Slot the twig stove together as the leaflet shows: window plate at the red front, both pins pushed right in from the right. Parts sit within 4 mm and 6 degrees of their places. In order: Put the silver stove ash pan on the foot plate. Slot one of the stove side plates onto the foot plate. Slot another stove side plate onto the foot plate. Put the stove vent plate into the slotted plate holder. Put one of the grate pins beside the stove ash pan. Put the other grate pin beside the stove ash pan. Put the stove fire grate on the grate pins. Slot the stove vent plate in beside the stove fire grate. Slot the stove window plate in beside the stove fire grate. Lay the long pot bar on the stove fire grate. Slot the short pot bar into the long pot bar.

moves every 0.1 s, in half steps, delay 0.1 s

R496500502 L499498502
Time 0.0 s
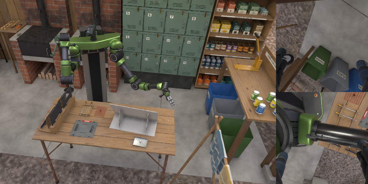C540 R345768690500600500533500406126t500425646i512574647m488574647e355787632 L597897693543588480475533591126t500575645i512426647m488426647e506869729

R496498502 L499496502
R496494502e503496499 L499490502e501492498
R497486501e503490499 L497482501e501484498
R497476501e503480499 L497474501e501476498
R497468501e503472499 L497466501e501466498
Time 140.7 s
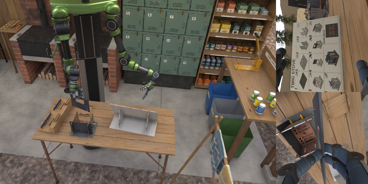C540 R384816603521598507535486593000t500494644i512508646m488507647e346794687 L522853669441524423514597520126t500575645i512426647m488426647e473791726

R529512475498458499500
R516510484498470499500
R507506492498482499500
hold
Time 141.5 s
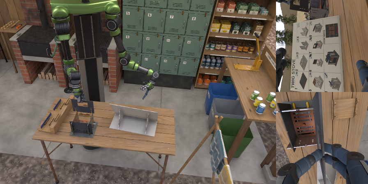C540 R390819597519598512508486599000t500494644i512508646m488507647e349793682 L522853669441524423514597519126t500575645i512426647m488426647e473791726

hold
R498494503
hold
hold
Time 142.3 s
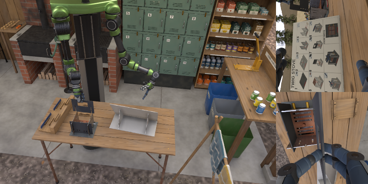C540 R390819598519598512508486599000t500494644i512508646m488507647e348793682 L522853669441524423514597520126t500575645i512426647m488426647e473791726

R498514503504498500500
R498524503504496500500t500519490i500480489m500479488
R498528503
R499534502
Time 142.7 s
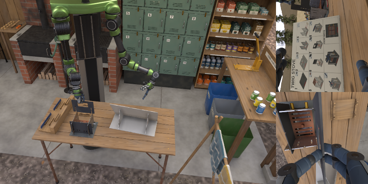C540 R390821598518597514507484599000t500493644i512508646m488507646e348793682 L522853669441524423514597520126t500575645i512426647m488426647e473791726

R497540501
R496556502
R496568502
R498574503
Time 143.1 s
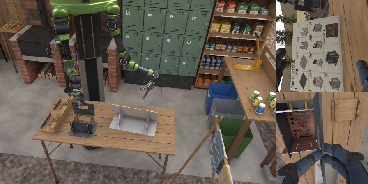C540 R390829598518597515506484599000t500493645i512507646m488507646e348794683 L522853669441524423514597520126t500575645i512426647m488426647e473791726

R498570503
R499554502
R497542501
R497534501
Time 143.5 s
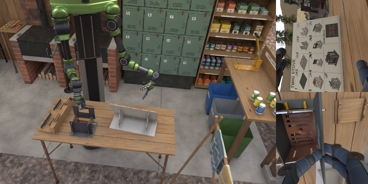C540 R390840598518597515506484598000t500493645i512507646m488507646e347794686 L522853669441524423514597520126t500575645i512426647m488426647e473791726

R496532502
R498534503
R499536502
R499542502
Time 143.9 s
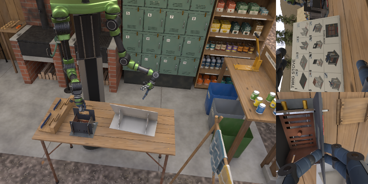C540 R390845598518597515506484598000t500493645i512507646m488507646e346794686 L522853669441524423514597520126t500575645i512426647m488426647e473791726

R499548502
R499550502
R497550501
R497540501
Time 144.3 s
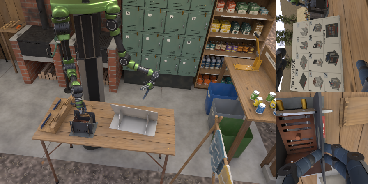C540 R390853598518597515506484598000t500493645i512507646m488507646e346794686 L522853669441524423514597520126t500575645i512426647m488426647e473791726

R497530501
hold
hold
R496500502
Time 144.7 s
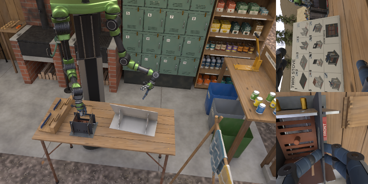C540 R390858598518597515506484599000t500493645i512507646m488507646e347794686 L522853669441524423514597520126t500575645i512426647m488426647e473791726

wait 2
R498502503t500515492i500485492m500484492
Rt500505498i500495498m500494498
Rt500499500i500501500m500501500
Rt500498500i500502500m500502500
Rt500497500i500503500m500503500
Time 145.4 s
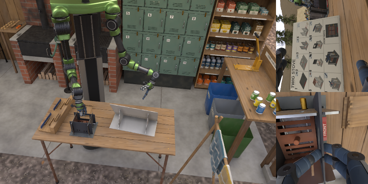C540 R390858598518597514506484599000t500492645i512509646m488508647e347794686 L522853669441524423514597519126t500575645i512426647m488426647e473791726

R497502501t500496500i500504500m500504500
Rt500488500i500511500m500511500
Ri500509500
Rt500492500i500507500
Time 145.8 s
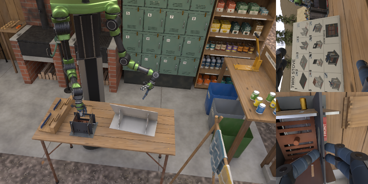C540 R390859598518597515506484599013t500484645i512515646m488515647e347794686 L522853669441524423514597520126t500575645i512426647m488426647e473791726

hold
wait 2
R499496502
R499484502
R497470501500502500500
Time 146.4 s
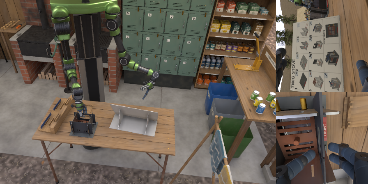C540 R390859598518597515506484599024t500479645i512520646m488520647e347794686 L522853669441524423514597519126t500575645i512426647m488426647e473791726

R492456502502510501500
R487452502501520503500
R475456504502532504500
R464464507502542504500
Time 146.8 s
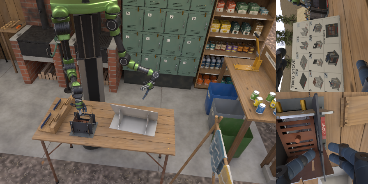C540 R389853598518597514512484598024t500479645i512520646m488520647e346794687 L522853669441524423514597519126t500575645i512426647m488426647e473791726

R447470508504548505500
R432474509503552506500
R419478511503552506500
R410482512503552506500
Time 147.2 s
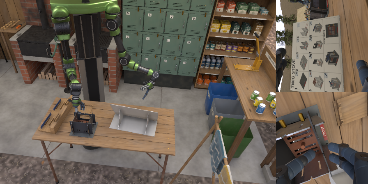C540 R381848599519598511537483591024t500479645i512520646m488520647e345794690 L522853669441524423514597519126t500575645i512426647m488426647e473791726

R400488513503552506500
R391492515503552506500
R383500517503552506500
R377504516503552506500
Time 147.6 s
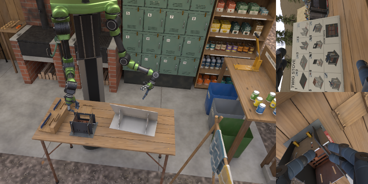C540 R366846601519598507561483577024t500479645i512520646m488520647e343795694 L522853669441524423514597519126t500575645i512426647m488426647e473791726

R372510517503552506500
R367516517503552506500
R365522516505552507500
R361530516504552509500
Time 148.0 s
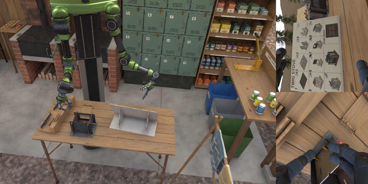C540 R349847603518598504578483560024t500479645i512520646m488520647e343795697 L522853669441524423514597519126t500575645i512426647m488426647e473791726

R362536514504552509500
R362542514502552508500
R368546511503552506500
R374552509503552506500
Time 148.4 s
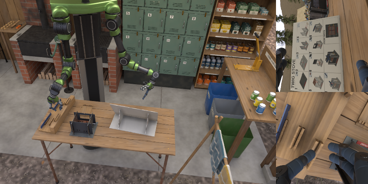C540 R328852605515599502592486535024t500479645i512520646m488520647e343795696 L522853669441524423514597519126t500575645i512426647m488426647e473791726

R384560508503552506500
R395568508502552508500
R414576505502552508500
R432580504502548508500
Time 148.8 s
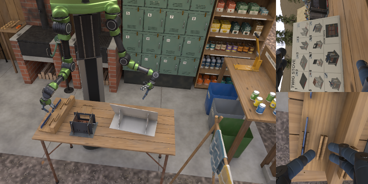C540 R310861606512599500599488508024t500479645i512520646m488520647e342794691 L521853669441524423514597519126t500575645i512426647m488426647e473791726

R454572503503540506500
R470558503501530505500
R485536503501518503500
hold
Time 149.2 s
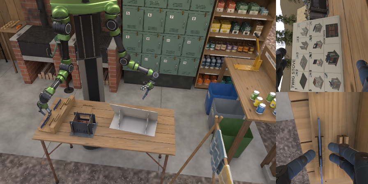C540 R301874606508600499598491484024t500479645i512520646m488520647e339794683 L521853669441524423515597520126t500575645i512426647m488426647e473791726

hold
hold
hold
hold
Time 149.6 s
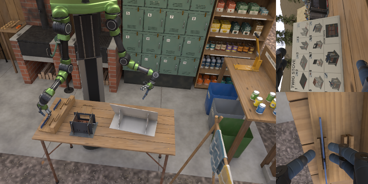C540 R300875606508600498598492481024t500479645i512520646m488520647e339794683 L521853669441524423514597519126t500575645i512426647m488426647e473791726

R499500502
hold
R502502501
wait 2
R499498502
hold
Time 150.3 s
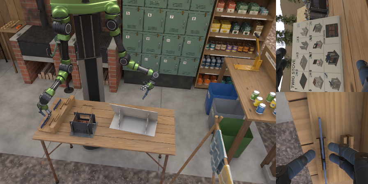C540 R300875606508600498598492481024t500479645i512520646m488520647e339794682 L521853669441524423514597520126t500575645i512426647m488426647e473791726

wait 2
R499512502t500504500i500496500m500495500
R500524500
R500534500i500496500m500495500
R500534500t500504500i500495500m500495500
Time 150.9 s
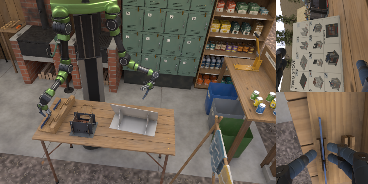C540 R301878606508600499598492481017t500482645i512516646m488516647e338793682 L521853669441524423514597519126t500575645i512426647m488426647e473791726

R497524501t500504500m500495500
R499514502t500504500i500496500m500495500
Rt500504500i500495500m500495500
Rt500504500m500495500
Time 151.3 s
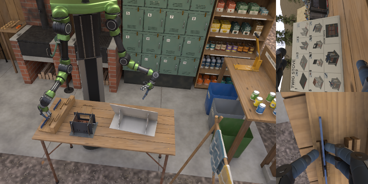C540 R300881606508600498598492481009t500486645i512512646m488511647e338793680 L521853669441524423515597520126t500575645i512426647m488426647e473791726

R499500502t500504500i500495500m500495500
Rt500504500i500495500m500500499
Rt500504500i500495500
Rt500502499i500498499m500496499
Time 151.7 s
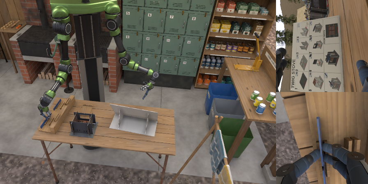C540 R301881606508600498598492481001t500490645i512508647m488509647e338793680 L521853669441524423514597519126t500575645i512426647m488426647e473791726

Rt500508496i500493496m500491497
R499498502t500513493i500489494m500486495
R499486502t500515492i500488494
R499472502i500488494m500487494
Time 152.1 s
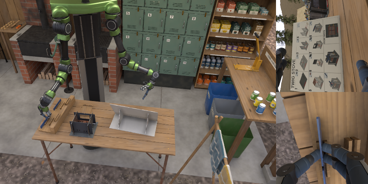C540 R301881606508600498598492481000t500492644i512507646m488507646e338793680 L521853669441524423514597520126t500575645i512426647m488426647e473791726

R497460501
R497458501
R499466502
hold
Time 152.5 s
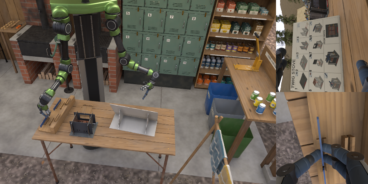C540 R300876606508600498598492481000t500492644i512507646m488507646e339794682 L521853669441524423515597519126t500575645i512426647m488426647e473791726

hold
hold
hold
R502488501500494500500
R506474501500488500500
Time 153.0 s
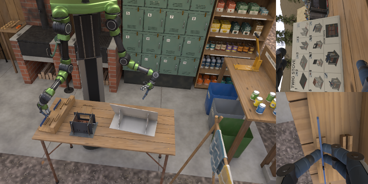C540 R301874606508600498598492481000t500492644i512507646m488507646e339794683 L521853669441524423514597520126t500575645i512426647m488426647e473791726

R519452499500476500500
R535432500500464500500
R554418495500454500500
R571412493500450500500
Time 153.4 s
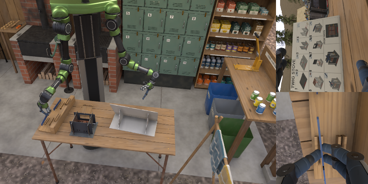C540 R304867606508600500600492494000t500492644i512507646m488507646e341794687 L521853669441524423515597520126t500575645i512426647m488426647e473791726

R585412490500448500500
R595416488500446500500
R601422483500446500500i500489495m500486493
R604430480498446499500
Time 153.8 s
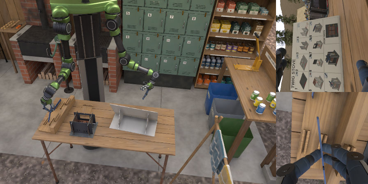C540 R315856604507600502598493518000t500492644i512507646m488507646e342794691 L521853669441524423514597519126t500575645i512426647m488426647e473791726

R607438475499448497500
R608444473499448497500
R609452469501448498500
R608460466501446498500
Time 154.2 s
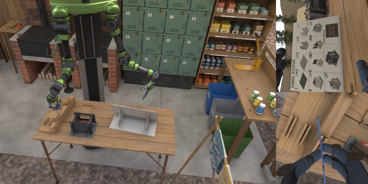C540 R331846601507600504589493545000t500492644i512507646m488507646e343794693 L521853669441524423514597519126t500575645i512426647m488426647e473791726

R606468465501446498500
R606476465499446497500
R606482465498448499500
R606488465498448499500
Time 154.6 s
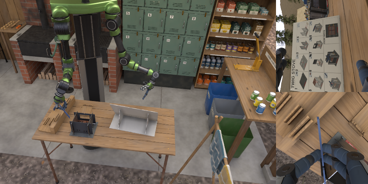C540 R350840594505600506570492571000t500492644i512507646m488507646e344794687 L522853669441524423514597520126t500575645i512426647m488426647e473791726

R605492467499448497500
R603496467499446497500
R598502472499446497500t500513494m500485493
R591508475500446500500
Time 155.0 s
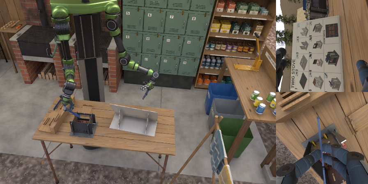C540 R365839589504600507550492586000t500492644i512507646m488507646e347794682 L522853669441524423514597520126t500575645i512426647m488426647e473791726

R579516479500448500500
R566524486499450497500
R546528490499460497500
R529526494499470497500
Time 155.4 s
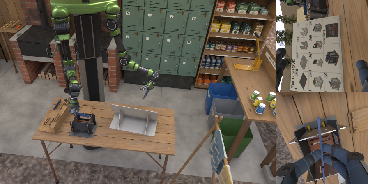C540 R379842585501600508521492597000t500492644i512507646m488506646e350793678 L522853669441524423514597520126t500575645i512426647m488426647e473791726

R515518497
R505510499498490499500
hold
R499500502
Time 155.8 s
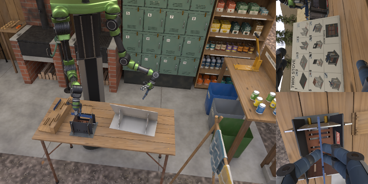C540 R382845585501600508511492599000t500492644i512507646m488506646e350793677 L522853669441524423514597519126t500575645i512426647m488426647e473791726

hold
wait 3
R496496502
hold
hold
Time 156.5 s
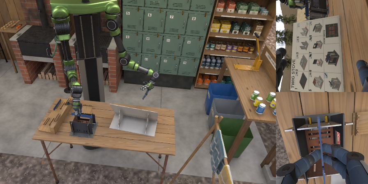C540 R382845585501600508510492599000t500492644i512507646m488506646e350793677 L522853669441524423514597519126t500575645i512426647m488426647e473791726

hold
R496504502500500496500
R496510502501500494500
R495518504501498491500
R497522505501498491500
